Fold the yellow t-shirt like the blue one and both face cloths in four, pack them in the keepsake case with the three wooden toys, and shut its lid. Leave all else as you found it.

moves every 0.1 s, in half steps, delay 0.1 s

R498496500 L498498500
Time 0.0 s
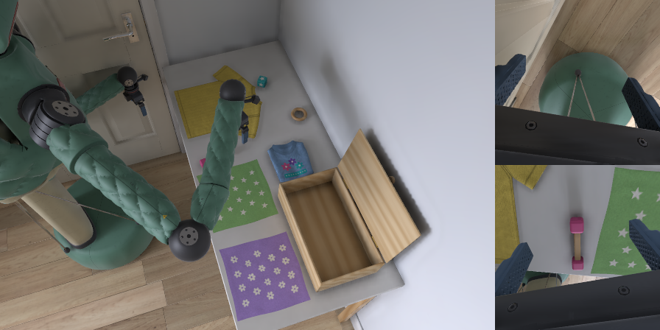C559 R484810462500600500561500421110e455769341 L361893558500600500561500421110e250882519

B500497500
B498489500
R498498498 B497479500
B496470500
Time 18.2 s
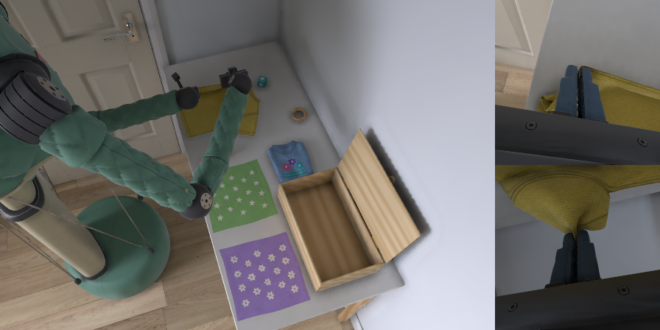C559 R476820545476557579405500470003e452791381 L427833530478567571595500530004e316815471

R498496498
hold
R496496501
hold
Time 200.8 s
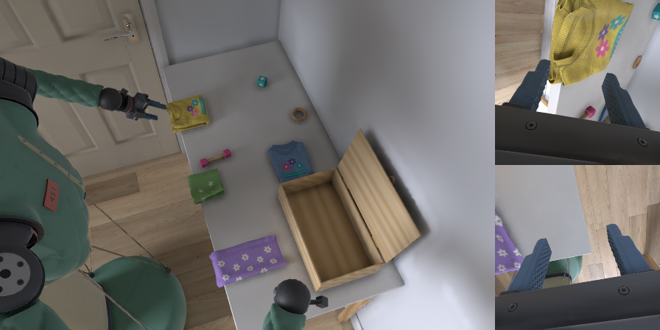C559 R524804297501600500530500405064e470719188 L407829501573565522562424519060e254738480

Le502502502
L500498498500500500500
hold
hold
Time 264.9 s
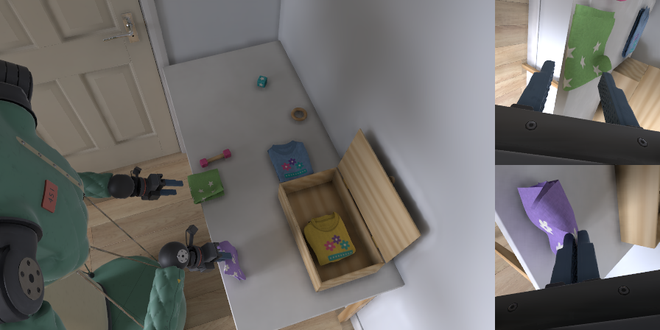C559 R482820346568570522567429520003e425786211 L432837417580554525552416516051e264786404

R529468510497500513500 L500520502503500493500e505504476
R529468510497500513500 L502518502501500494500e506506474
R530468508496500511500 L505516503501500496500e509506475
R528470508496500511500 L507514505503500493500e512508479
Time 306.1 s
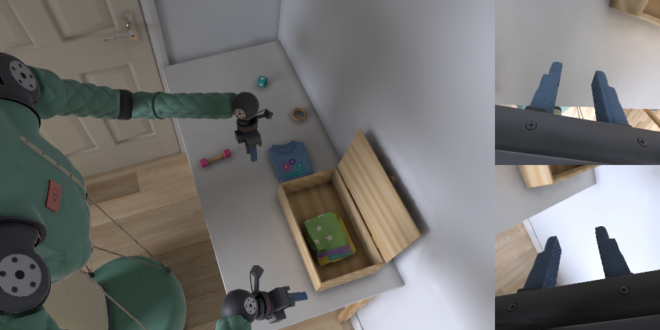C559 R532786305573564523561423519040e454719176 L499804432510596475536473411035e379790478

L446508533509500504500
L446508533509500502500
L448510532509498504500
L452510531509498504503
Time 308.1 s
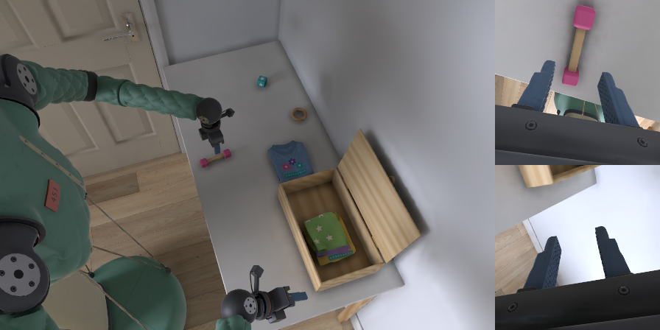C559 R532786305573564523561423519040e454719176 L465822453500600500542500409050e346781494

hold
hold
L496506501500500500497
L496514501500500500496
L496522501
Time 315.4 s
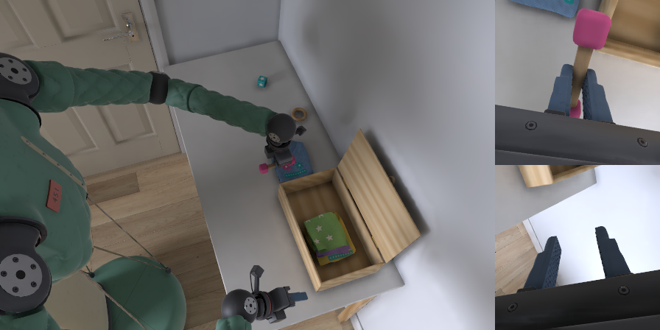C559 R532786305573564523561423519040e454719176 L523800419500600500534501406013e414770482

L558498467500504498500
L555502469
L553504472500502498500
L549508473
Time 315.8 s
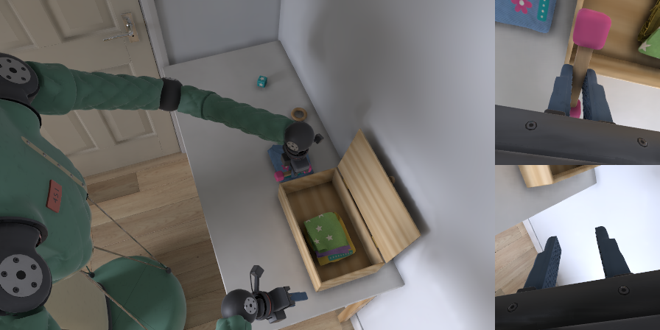C559 R532786305573564523561423519040e454719176 L536801412500600500532500405013e426768473

L545510473500502500500
L544514476500502500500
L542516478500502498500
L538516479500502498500
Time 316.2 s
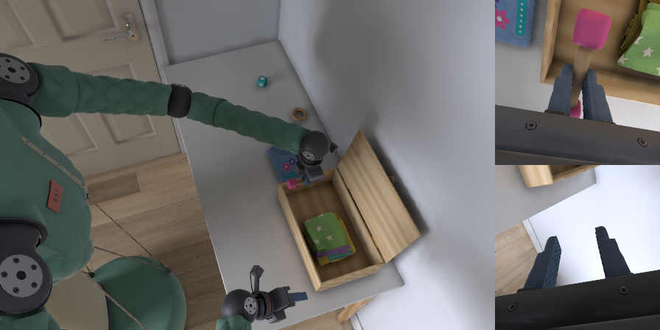C559 R532786305573564523561423519040e454719176 L547804406500600500530500405013e434767465

L533520482
L529522483
L526524486
L524526487
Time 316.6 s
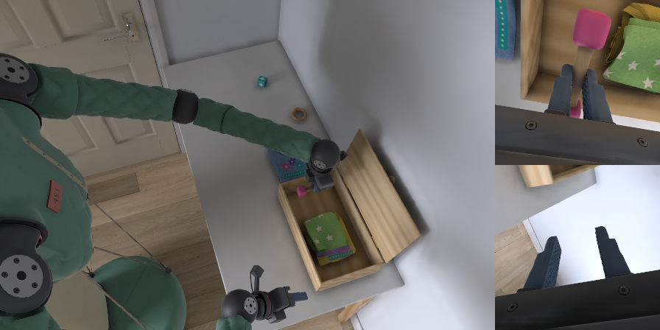C559 R532786305573564523561423519040e454719176 L555810402500600500530500405013e440766458

L518528490
L516528490
L513528493e521492473
L509528496
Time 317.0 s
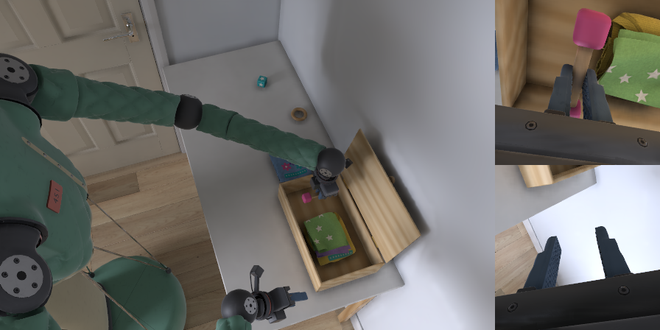C559 R532786305573564523561423519040e454719176 L559817399500600500530500405013e443766452

L505526497
L503528497
L502526500
L500524500
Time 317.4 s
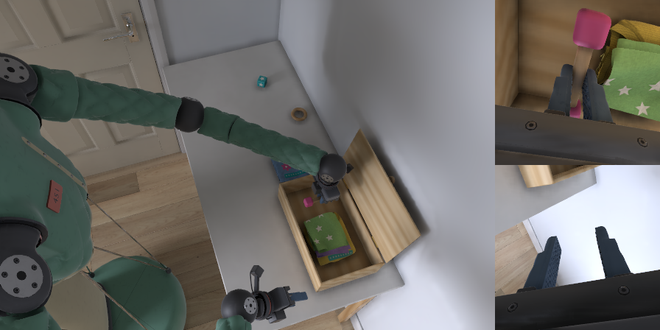C559 R532786305573564523561423519040e454719176 L561823398500600500530500405013e444766449

L498514500
hold
hold
hold
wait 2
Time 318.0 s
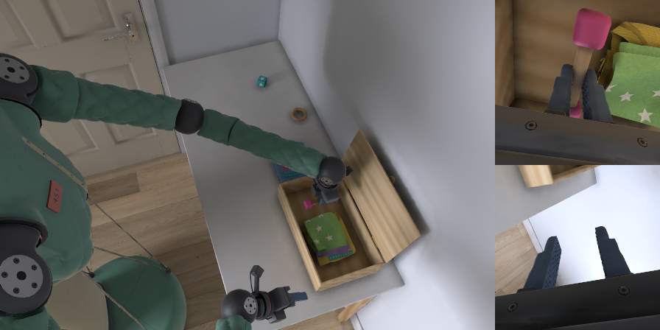C559 R532786305573564523561423519040e454719176 L561826398500600500530500405013e444767448

L498494500
hold
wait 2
L498502502
L498510502
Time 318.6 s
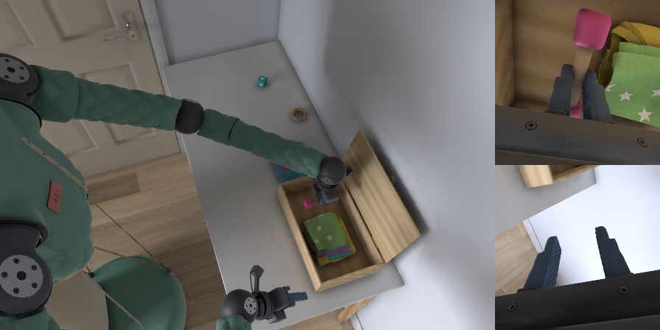C559 R532786305573564523561423519040e454719176 L562826398500600500530500405013e444767448

L498514500
L498516500
L498520500
L496522501
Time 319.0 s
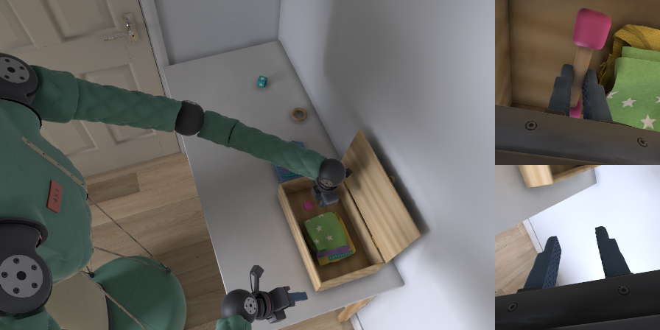C559 R532786305573564523561423519040e454719176 L562830398500600500530500405013e444768447

L498522500
L498520500
L498522500
L498522500
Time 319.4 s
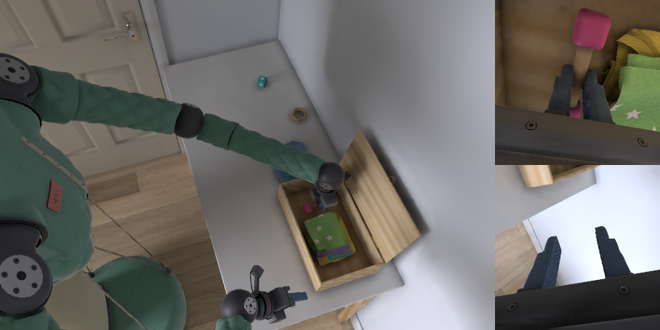C559 R532786305573564523561423519040e454719176 L562835398500600500530500405013e444769445

L498520500
L496518501
L496514501
L498510502
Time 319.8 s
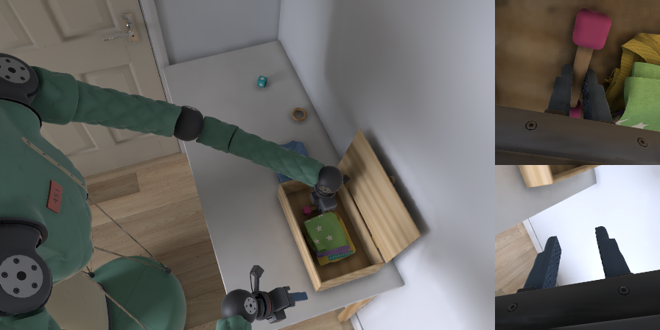C559 R532786305573564523561423519040e454719176 L562841398500600500530500405013e444770443

L498504502
hold
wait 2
L498496500500500500513
hold
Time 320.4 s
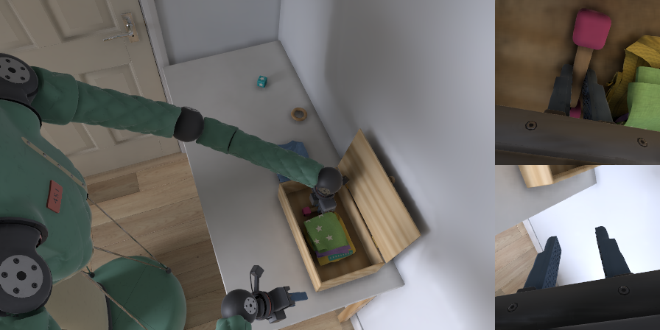C559 R532786305573564523561423519040e454719176 L562842398500600500530500405013e443770443

hold
hold
L497486503
L497468503
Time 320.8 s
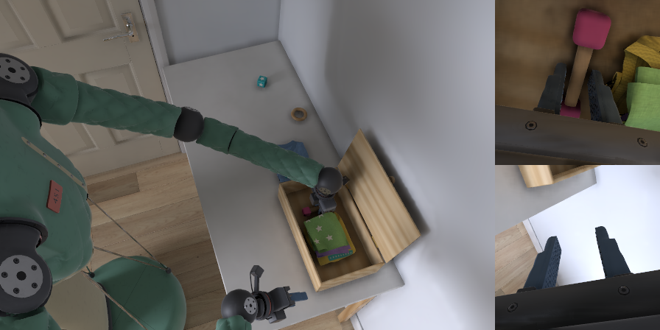C559 R532786305573564523561423519040e454719176 L562842398500600500530500405026e444770443

L497456503e515484505
L497454503
L497454503
L498456500
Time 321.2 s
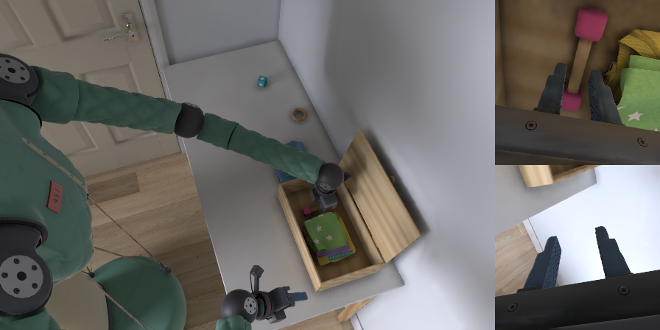C559 R532786305573564523561423519040e454720176 L562836398500600500530500405026e444769446

L498456502500500500503
L497454503
L497464503
L497482503
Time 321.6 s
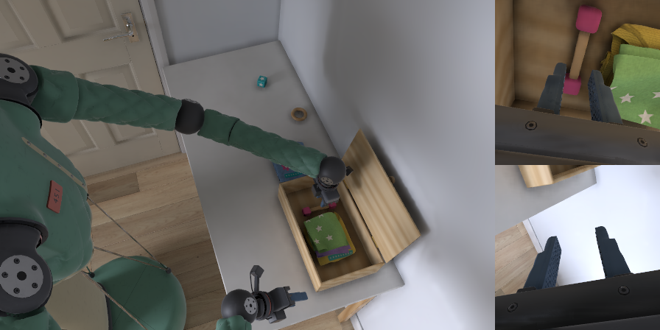C559 R532786305573564523561423519040e454720176 L562825398500600500530500405029e444767449

hold
hold
hold
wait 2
L495478505
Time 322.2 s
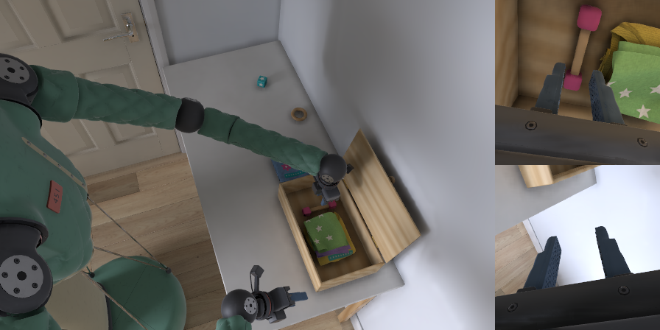C559 R532786305573564523561423519040e454720176 L562824399500600500530500404029e444766449

L494462512
L492456520
L490460527
L487462536
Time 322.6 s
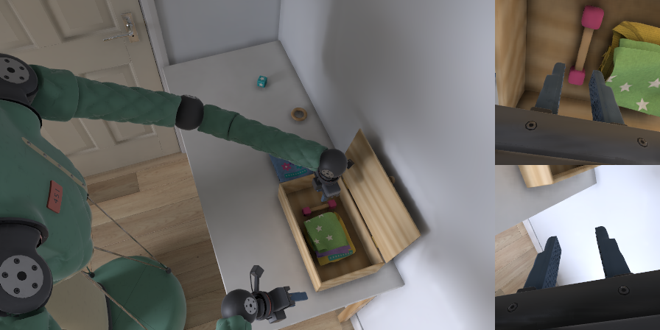C559 R532786305573564523561423519040e454720176 L561818401500600500530500404029e444765452

L485466542
L484470547e496484528
L483472553
L482474557
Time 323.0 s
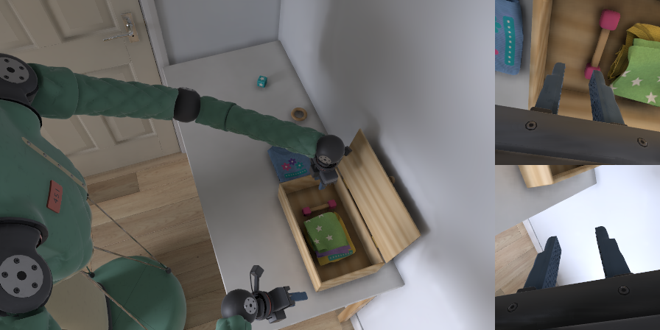C559 R532786305573564523561423519040e454719176 L559811408500600500530500404029e441764459

L481480562
L482480566
L480482568500500500504
L481486572
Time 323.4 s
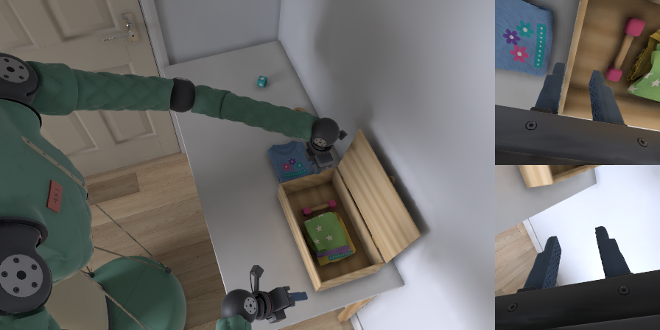C559 R532786305573564523561423519040e454719176 L555806422501600500530500404029e436762468

L481488572500500500510
L482488576
L483492578500500500506e487482534
L484494575
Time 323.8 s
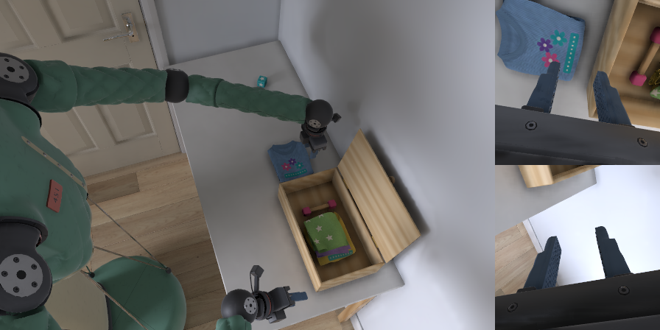C559 R532786305573564523561423519040e453719176 L551804438501600500530500404039e430760477

L486494577500500500505
L486498577
L486500577500500500506
L488502572
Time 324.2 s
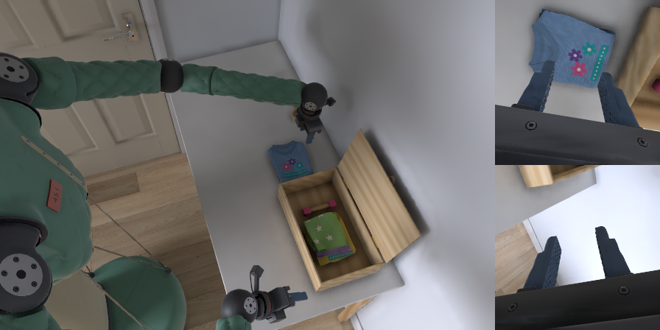C559 R532786305573564523561423519040e453719176 L549804455500600500530500404050e425757485

L488502574500500500505
L489504572
L491506572502500500506
L494506567
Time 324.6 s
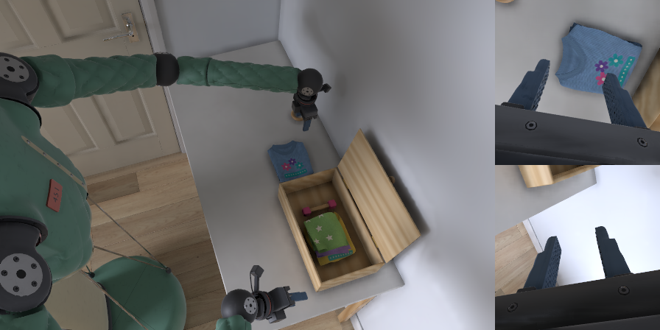C559 R532786305573564523561423519040e453719176 L547805471500600500529500404061e421755491

L494506565500500500506
L495508561
L497512558500500500505e509486504
L498514554
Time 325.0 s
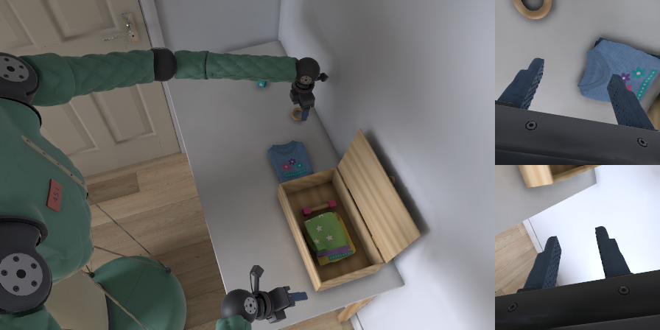C559 R532786305573564523561423519040e453719176 L546807485500600500529500404073e419753494

L497512552500500500506
L499512549
L500514545500500498505
L501516541
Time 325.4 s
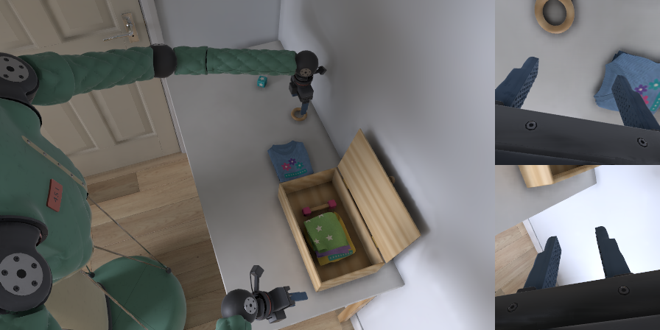C559 R532786305573564523561423519040e453719176 L546811496500600500529500404084e419751496

L502518536502498500506
L503518530
L502520526
L501520522
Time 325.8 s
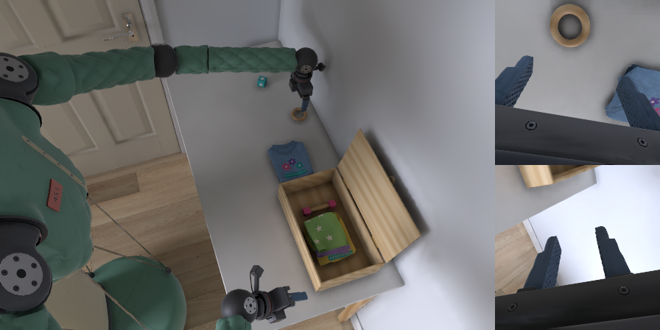C559 R532786305573564523561423519040e453719176 L547815504500600501530500405095e420751495

L502520518
L501522512
L498520509
L497512505
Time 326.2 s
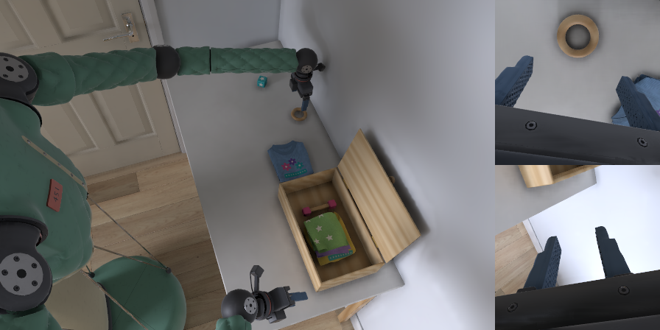C559 R532786305573564523561423519040e453719176 L548820508500600501530501405095e422751493

hold
hold
hold
L498504502
L501510504500500500497
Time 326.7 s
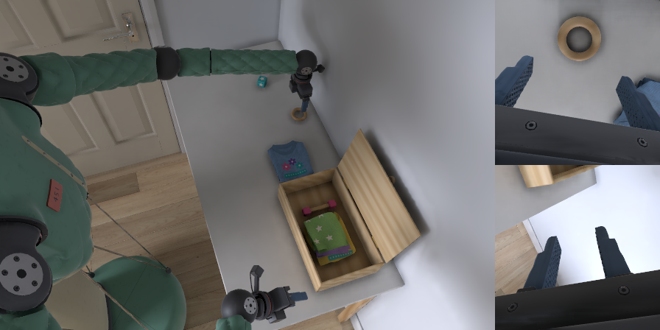C559 R532786305573564523561423519040e453719176 L548822508500600501530501405095e422752493

L502514502
L502516502
L503520503
L503522503
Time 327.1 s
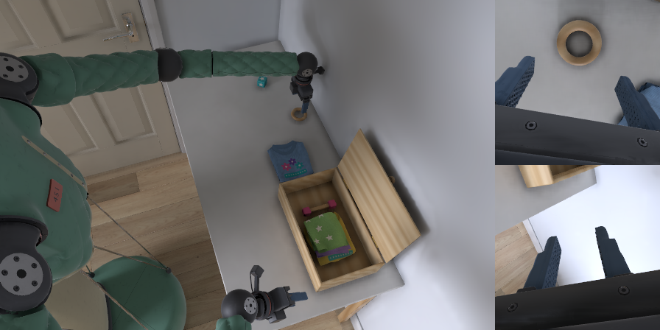C559 R532786305573564523561423519040e453719176 L549825509500600501530501405092e424752491

L501526504
L501528504
L500530502
L500530502500500498497
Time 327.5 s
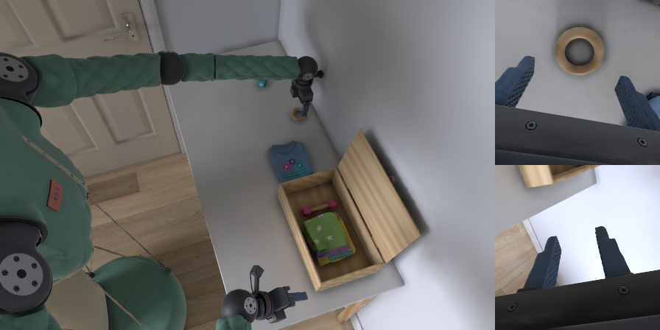C559 R532786305573564523561423519040e453719176 L550832509500600501530501405092e426753488

L498530502
L498530502
L500528500
L498526500
